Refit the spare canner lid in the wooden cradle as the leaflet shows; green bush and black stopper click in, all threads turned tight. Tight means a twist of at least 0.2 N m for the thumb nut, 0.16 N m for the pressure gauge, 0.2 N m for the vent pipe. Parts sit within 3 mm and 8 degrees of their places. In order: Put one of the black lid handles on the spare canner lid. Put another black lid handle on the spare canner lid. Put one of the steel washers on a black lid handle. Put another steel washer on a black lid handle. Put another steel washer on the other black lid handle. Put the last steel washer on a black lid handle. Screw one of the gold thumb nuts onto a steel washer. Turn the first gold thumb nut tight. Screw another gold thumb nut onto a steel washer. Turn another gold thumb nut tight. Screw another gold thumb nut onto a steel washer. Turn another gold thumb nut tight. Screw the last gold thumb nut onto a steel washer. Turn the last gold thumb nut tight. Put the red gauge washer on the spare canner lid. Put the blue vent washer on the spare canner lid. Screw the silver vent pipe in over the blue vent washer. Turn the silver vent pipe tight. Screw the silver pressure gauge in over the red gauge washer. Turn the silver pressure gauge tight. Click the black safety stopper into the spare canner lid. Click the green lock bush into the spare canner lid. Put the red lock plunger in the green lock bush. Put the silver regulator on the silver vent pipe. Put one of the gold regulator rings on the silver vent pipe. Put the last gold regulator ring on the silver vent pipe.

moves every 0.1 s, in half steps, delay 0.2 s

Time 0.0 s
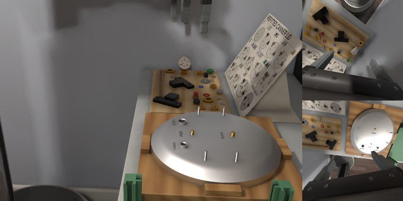C526 R528563490500600500530500405110e507471438 L527583597500600500470500595110e451545598

hold
B499500497
B495500490
B491500481
B487500471
R494498494 L496496493 B482501461
B478501452
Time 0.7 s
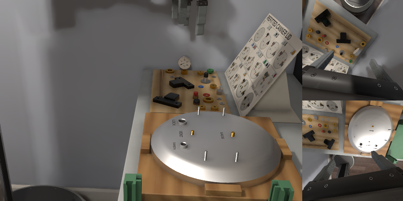C526 R522563482500600500525500403110e498471431 L527584589500600500475500597110e451545593

B474501446
R496498498 B471502440
R497498499 L498498501 B468502433
B467502430
L499498498 B464502425
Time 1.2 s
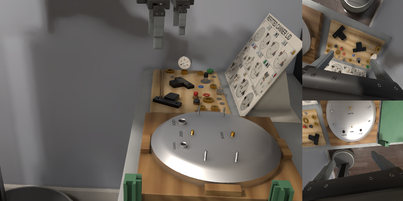C526 R494563450500600500504500400110e460471405 L522583553500600500496500600110e449544574

B463503421
B462503419
B462503420
B462503421
B463503424
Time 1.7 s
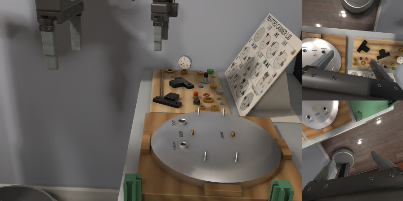C526 R445563417500600500474500403110e399471385 L502583507500600500526500597110e439544549

B465503428
B467502431
B469502436
B472502442
B476502449
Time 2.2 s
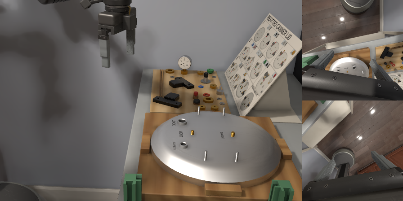C526 R389563401500600500447500415110e341471383 L470583470500600500553500585110e423544531

L502500503 B480501458
B484501467
R508500502 B488501474
B493501483
R505500501 L504502502
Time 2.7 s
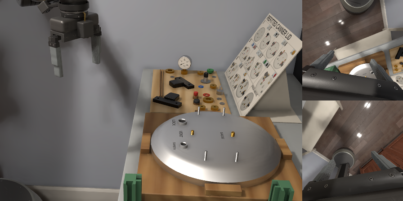C526 R362563400500600500436500423110e309471389 L452583458500600500564500577110e413544522

B504501499
B512501502
B521501502
B530501502
B538501503
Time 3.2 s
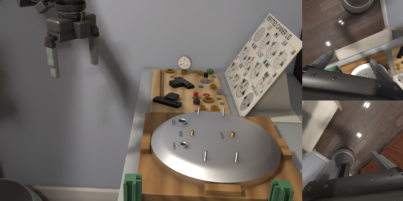C526 R367562398500600500437500423110e313471386 L456583457500600500563500577110e416545520

B544500504
B551500506
B556501509
B560501512
B563501511
